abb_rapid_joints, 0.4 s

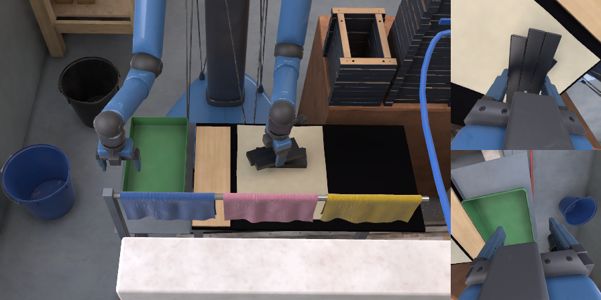R joints 13 24 91 0 -115 -13, 550 -322 143, 0 0 -100, 0 -100 0, 94. L joints -8 6 104 0 -110 -61, 460 159 77, 0 0 -100, -94 -35 0, 68. Torso joints 560. Base. Camera 1361 -18 1542, -53 1 -85, 0 100 1
T_ROB_R: MoveAbsJ [12.7,23.5,91.5,0.0,-115.0,-12.7], vmax, fine, tool0;
T_ROB_R: g_MoveTo 94.0;
T_ROB_L: MoveAbsJ [-8.4,5.7,104.3,0.2,-110.0,-60.8], vmax, fine, tool0;
T_ROB_L: g_MoveTo 67.6;
Set_torso [560.0];
Set_base [0.0,0.0,0.0];

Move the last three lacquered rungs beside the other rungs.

T_ROB_L: MoveAbsJ [-5.7,2.3,106.9,-0.2,-109.1,-78.6], vmax, fine, tool0;
T_ROB_L: g_MoveTo 49.6;
Set_base [0.2,0.0,0.0];
